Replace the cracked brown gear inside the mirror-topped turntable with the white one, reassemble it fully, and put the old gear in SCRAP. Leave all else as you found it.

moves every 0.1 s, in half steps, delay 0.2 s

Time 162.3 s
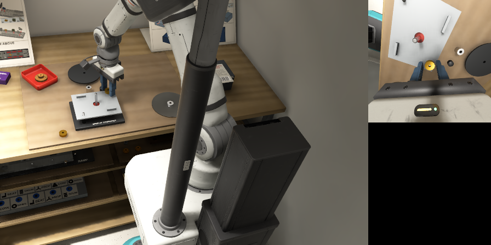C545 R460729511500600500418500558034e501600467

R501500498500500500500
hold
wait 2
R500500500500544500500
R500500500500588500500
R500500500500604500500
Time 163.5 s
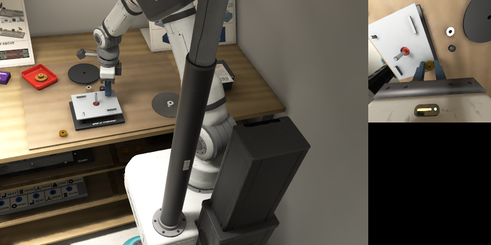C545 R460729512500600500510500599025e501600467

R501498498500606500500
R501498498500606500500
R501498498500604500500
R501498498500604500500
R501498498500606500500
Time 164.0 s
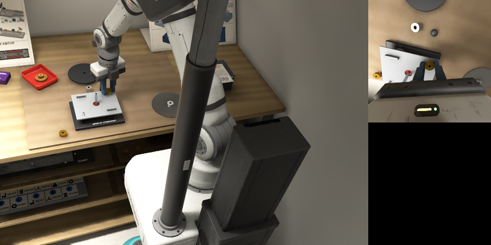C545 R460729512500600500588500547025e501600467

R501498498500606500500
R501498498500606500500
R501498498500606500500
R501498498498606499500
R501498498498604499500
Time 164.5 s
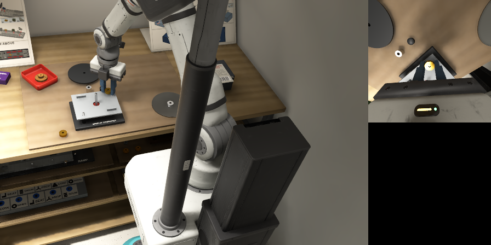C545 R460729512500600500588500452025e501600467

R501498498500604500500
R501498498501606498500
R501498498500606500500
R501498498500606500500
R501498498500606500500
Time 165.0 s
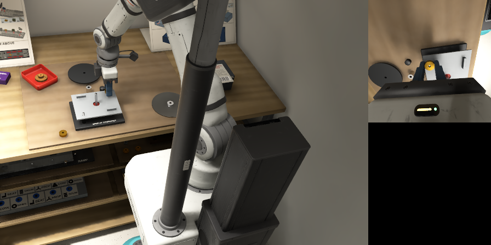C545 R460729512500600500510500400025e501600467

R501498498500598500510
R500498500500562500509
hold
R500498500500504500500
R500500500500494500500
